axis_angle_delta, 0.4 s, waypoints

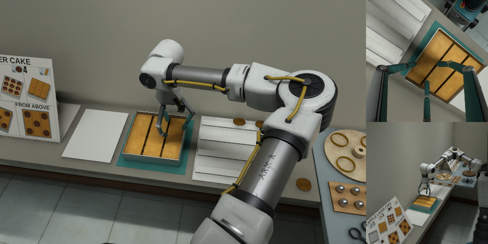R 592 -93 875, 0 0 -100, -5 100 0, 64, tips 0 -39 199, 33 19 199, -33 19 199. Base. Camera 8 -210 1610, 64 9 -77, 11 -99 -2

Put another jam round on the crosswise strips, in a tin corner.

position: 3.5 -15.6 -0.1; rotation: -0.02 -0.05 1.00 13.1; gripper: 6.6; thumb: 0.0 -0.1 0.1; index: 0.2 0.1 0.0; middle: -0.2 0.1 0.1
